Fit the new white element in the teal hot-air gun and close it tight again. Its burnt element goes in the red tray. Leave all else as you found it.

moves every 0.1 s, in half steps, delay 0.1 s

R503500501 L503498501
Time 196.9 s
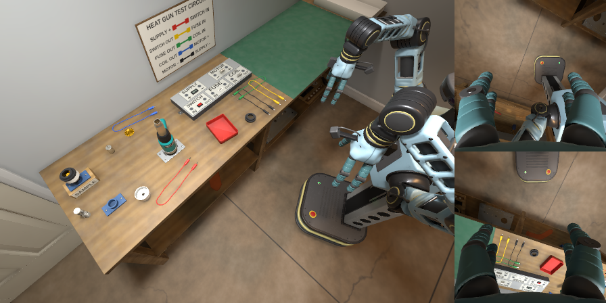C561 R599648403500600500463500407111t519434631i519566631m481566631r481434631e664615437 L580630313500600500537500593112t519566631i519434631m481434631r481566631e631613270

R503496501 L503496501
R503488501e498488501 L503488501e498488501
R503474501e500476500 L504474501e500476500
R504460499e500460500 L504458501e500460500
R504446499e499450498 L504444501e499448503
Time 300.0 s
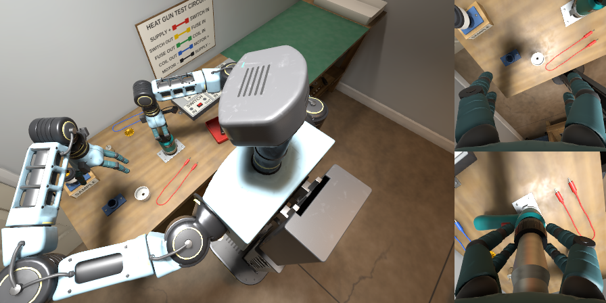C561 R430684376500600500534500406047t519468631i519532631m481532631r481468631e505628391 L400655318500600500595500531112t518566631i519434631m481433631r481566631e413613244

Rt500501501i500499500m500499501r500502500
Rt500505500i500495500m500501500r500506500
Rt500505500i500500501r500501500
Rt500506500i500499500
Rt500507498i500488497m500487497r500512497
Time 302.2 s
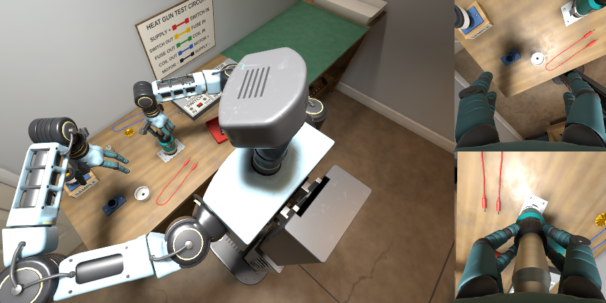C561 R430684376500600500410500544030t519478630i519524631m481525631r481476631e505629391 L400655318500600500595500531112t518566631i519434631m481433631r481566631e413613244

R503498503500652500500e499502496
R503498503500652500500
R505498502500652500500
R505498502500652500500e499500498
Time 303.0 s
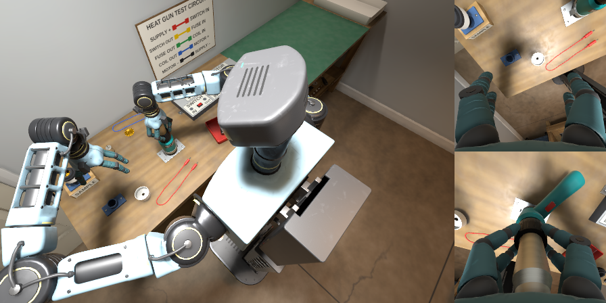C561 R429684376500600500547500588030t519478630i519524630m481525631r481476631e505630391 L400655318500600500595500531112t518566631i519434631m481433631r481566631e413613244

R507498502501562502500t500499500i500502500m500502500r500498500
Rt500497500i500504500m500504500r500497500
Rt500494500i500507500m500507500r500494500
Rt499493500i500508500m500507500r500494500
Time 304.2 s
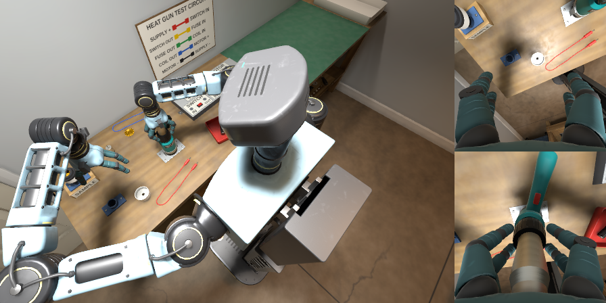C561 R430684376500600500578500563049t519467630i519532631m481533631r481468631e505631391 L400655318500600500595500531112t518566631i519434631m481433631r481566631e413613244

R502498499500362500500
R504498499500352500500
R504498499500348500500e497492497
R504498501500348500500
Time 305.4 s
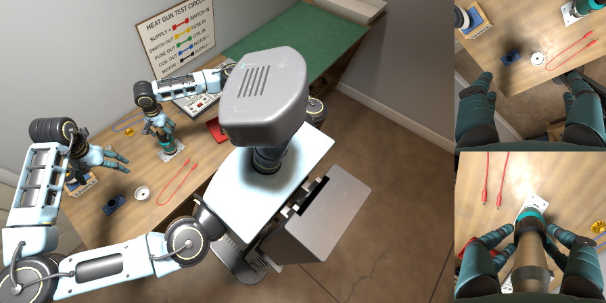C561 R430684376500600500401500513048t519467630i519532631m481533631r481468631e505629391 L400655318500600500595500531112t518566631i519434631m481433631r481566631e413613244

R504498501500348500500
R504498501500348500500e497496497
R504498501500348500500
R502498499500348500500
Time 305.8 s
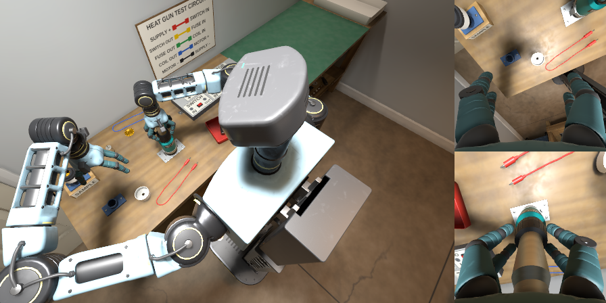C561 R430684376500600500422500437048t519467630i519532631m481533631r481468631e505629391 L400655318500600500595500531112t518566631i519434631m481433631r481566631e413613244

R502498499500348500500
R502498499500348500500
R504498499500348500500e497496497
R504498501500380500500
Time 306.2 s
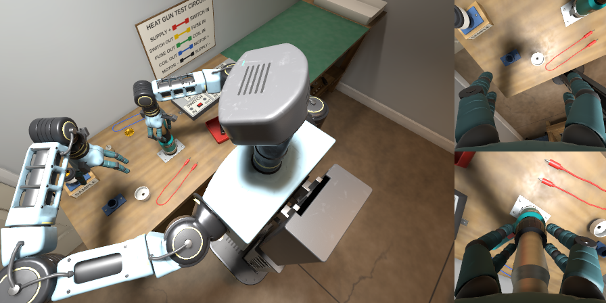C561 R430684376500600500492500400048t519467630i519532631m481533631r481468631e505628391 L400655318500600500595500531112t518566631i519434631m481433631r481566631e413612244

R504498501500424500500
R504498501500464500500
Rt500502500i500498500m500498500r500502500
Rt500511500i500488500m500488500r500512500
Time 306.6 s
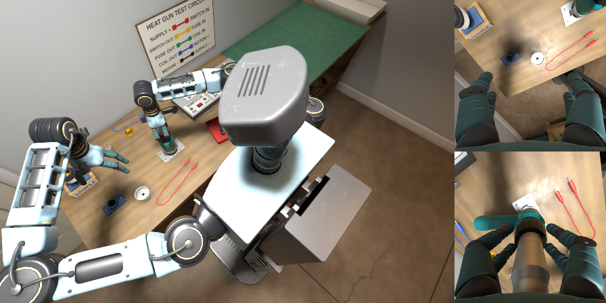C561 R430684376500600500534500406048t519468630i519532631m481533631r481468631e505628391 L400655318500600500595500531112t518566631i519434631m481433631r481566631e413613244

Rt500512500
Rt500505500i500492499m500492499r500509499
Rt500511496i500480493m500479493r500521492
Rt500518492i500470486m500468486r500532485
R503498501500502500500i500470487m500468486r500532485
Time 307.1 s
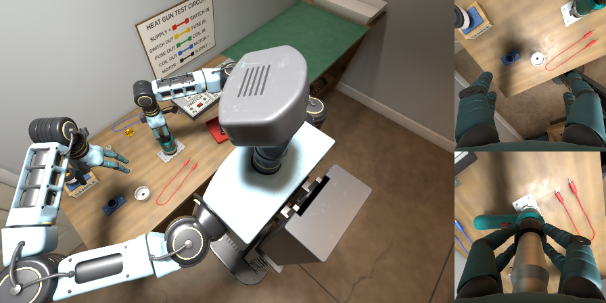C561 R430684376500600500535500406033t519476631i519525631m481526631r481474631e505628391 L400655318500600500595500531112t518566631i519434631m481433631r481566631e413613244

R503498501500532500500m500468486
R504498501500576500500t499515495m500469487r500530487
R504498501502616499500i500472488m500470487e499500496
R503498501502638499500i500471487m500469486r500531486
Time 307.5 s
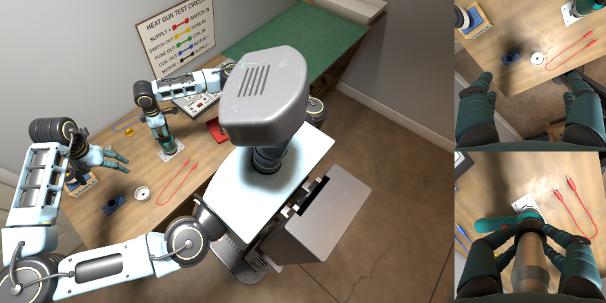C561 R430684376500600499522499403029t520478629i519524630m481525630r481476631e505628391 L400655318500600500595500531112t518566631i519434631m481433631r481566631e413613244

R503498501502646499500t499519493i500467484m500465483r500535483
R503498501501650502500t499522491i500463481m500461480r500538480e495496498
R503498501501652502500t499524489i500461478m500459477r500541477
R503498501500652500500
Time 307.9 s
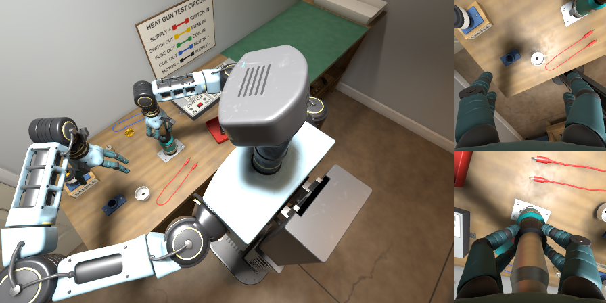C561 R430684376500600500450500413029t519478629i519523630m481525630r481476631e505628391 L400655318500600500595500531112t518566631i519434631m481433631r481566631e413613244

R503498501500652500500t499523490
R503498503500650500500
R503498503500650500500e497498497
R503498503500652500500
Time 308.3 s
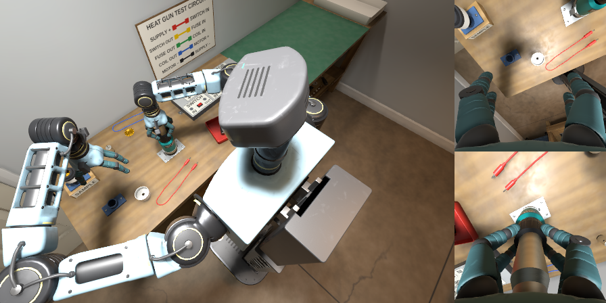C561 R430684376500600500403500476029t519478629i519523630m481525630r481476631e505629391 L400655318500600500595500531112t518566631i519434631m481433631r481566631e413613244

R503498503500652500500
R505498502500652500500
R505498502500652500500
R505498502500652500500e497502497
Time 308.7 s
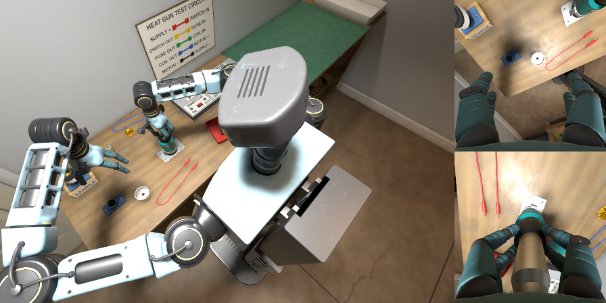C561 R429684376500600500415500553029t519478629i519523630m481525630r481476631e505629391 L400655318500600500595500531112t518566631i519434631m481433631r481566631e413613244

R505498502500652500500
R505498502500652500500
R505498502500652500500
R507498502500650500500e499500498
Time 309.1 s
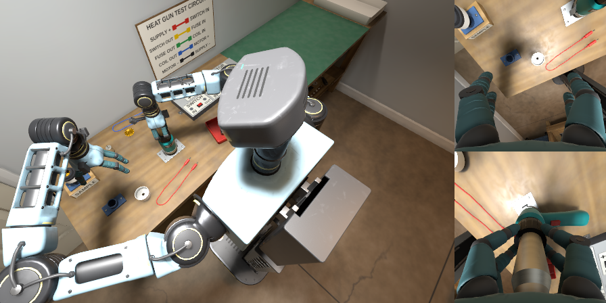C561 R429684376500600500479500598029t519478629i519523630m481524630r481476631e505629391 L400655318500600500595500531112t518566631i519434631m481433631r481566631e413613244

R507498502500650500500
R507498502500650500500t499521492i500465482m500463481r500538480
R507498502500622500500t500510497i500483494m500482494r500519494
R506498500500582500500t500499500i500501500m500501500r500499500
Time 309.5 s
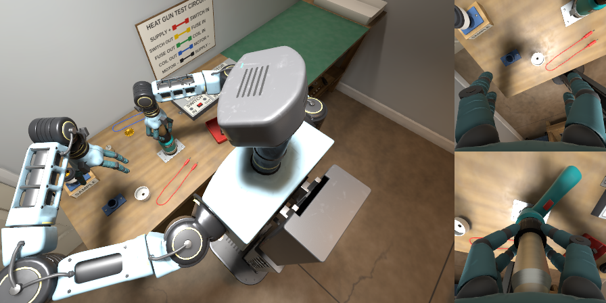C561 R429684376500600500556500583029t519478629i519523630m481524630r481476631e505630391 L400655318500600500595500531112t518566631i519434631m481433631r481566631e413613244

R506498500500544500500t500498500i500503500m500503500r500497500
Rt500496500i500505500m500505500r500496500
Rt499494500i500506500m500506500r500495499
Rt499493501i500507501r500495500
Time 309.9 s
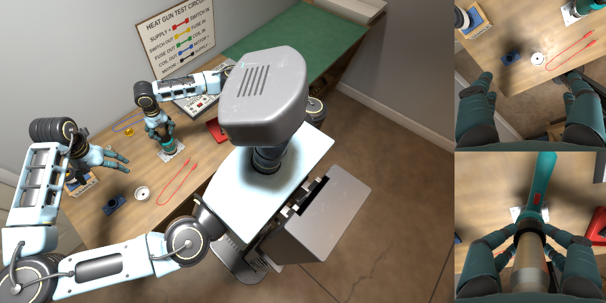C561 R430684376500600500582500558035t520474630i519526630m481527630r481472631e505630391 L400655318500600500595500531112t518566631i519434631m481433631r481566631e413613244

Rt499494501i500505501
Rt500497502i500503501r500499501
R503498501500498500500t500500501m500501501
R503498501500466500500
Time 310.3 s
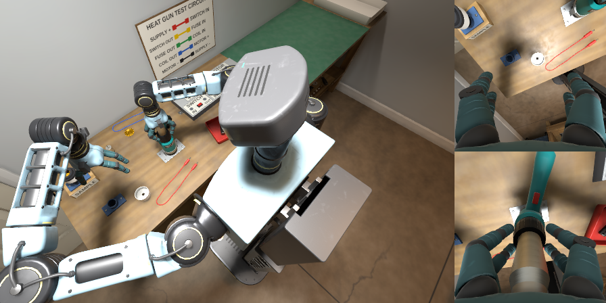C561 R430684376500600500582500557048t519467631i519532631m481532630r481468631e505630391 L400655318500600500595500531112t518566631i519434631m481433631r481566631e413613244

R503498501500420500500
R504498499501380502500e497494499
R504498499501356502500
R504498499501348502500
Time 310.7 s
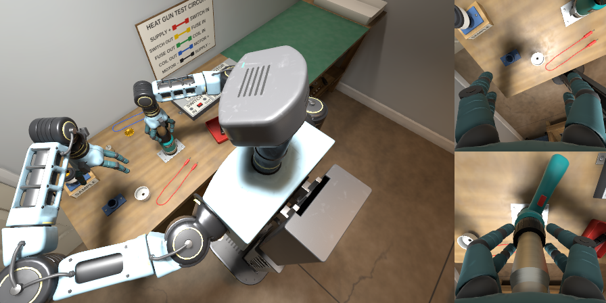C561 R430684376500600500561500579048t519468631i519532631m481532631r481468631e505630391 L400655318500600500595500531112t518566631i519434631m481433631r481566631e413613244

R504498501500344500500
R504498501500344500500e495492498
R503498501500342500500
R503496501500342500500
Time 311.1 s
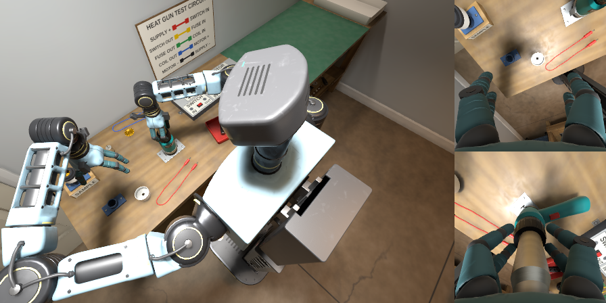C561 R430684376500600500484500599048t519468631i519532631m481532631r481468631e505630391 L400655318500600500595500531112t518566631i519434631m481433631r481566631e413613244

R503498501500342500500
R504498499500344500500
R504498499500344500500e497494497
R504498499500342500500
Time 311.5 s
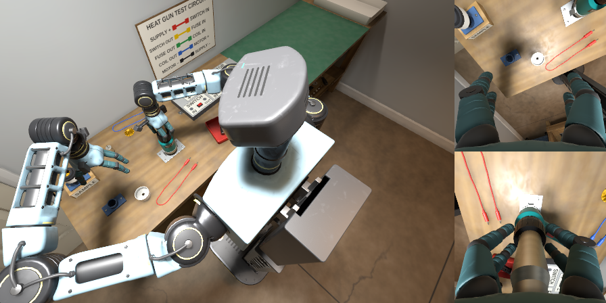C561 R430684376500600500416500554048t519468631i519532631m481532631r481468631e505629391 L400655318500600500595500531112t518566631i519434631m481433631r481566631e413613244

R504498501500342500500
R504498501500342500500
R504498501500342500500
R502498499500342500500e499496496
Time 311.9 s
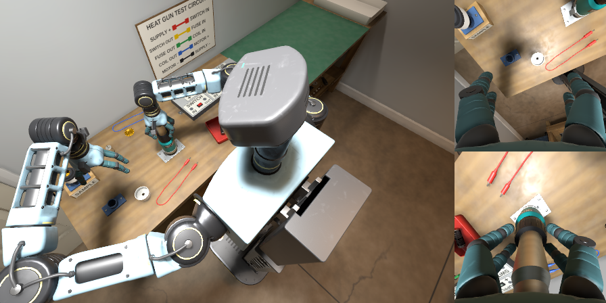C561 R430684376500600500403500474048t519468631i519532631m481532631r481468631e505628391 L400655318500600500595500531112t518566631i519434631m481433631r481566631e413613244

R502498499500342500500
R502498499500344500500
R504498501500344500500
R504498501500344500500e494494496
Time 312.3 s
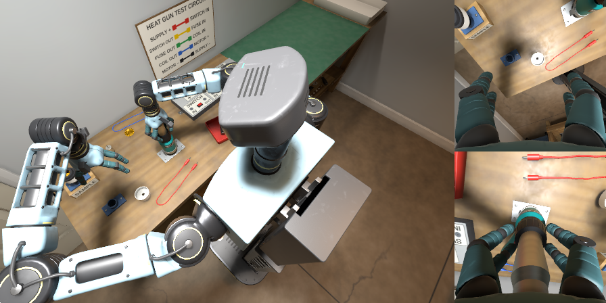C561 R430684376500600500455500411048t519468631i519532631m481532631r481468631e505628391 L400655318500600500595500531112t518566631i519434631m481433631r481566631e413613244

R504498501500344500500
R503498501500376500500
R504498499500420500500
hold
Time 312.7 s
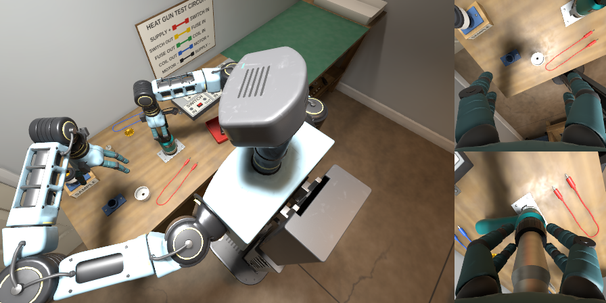C561 R430684376500600500533500406048t519468631i519532631m481532631r481468631e505627391 L400655318500600500595500531112t518566631i519434631m481433631r481566631e413613244

R504498499t500503500i500498500m500497500r500503500
Rt500509500i500491500m500491500r500509500
Rt500510498i500485497m500485497r500515497
Rt500506500i500495500m500494500r500506500
